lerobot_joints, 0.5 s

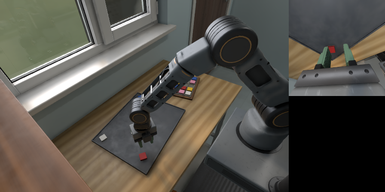R joints -39 35 106 0 40 67, 408 284 74, -1 0 -100, -46 -89 1, 37. Torso joints 479. Base. Camera 106 545 689, 54 -51 -67, -75 -66 -9
{"j1.pos": -39.2, "j2.pos": 34.8, "j3.pos": 105.6, "j4.pos": 0.2, "j5.pos": 39.9, "j6.pos": 66.6, "grip.pos": 40, "t1.pos": 478.6, "forward.pos": 0.0, "left.pos": 0.0, "turn_left.pos": 0.0}

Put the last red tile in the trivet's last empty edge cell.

{"j1.pos": -44.1, "j2.pos": 40.1, "j3.pos": 101.8, "j4.pos": 0.5, "j5.pos": 38.0, "j6.pos": 75.4, "grip.pos": 40, "t1.pos": 478.6, "forward.pos": 0.0, "left.pos": 0.0, "turn_left.pos": 0.0}
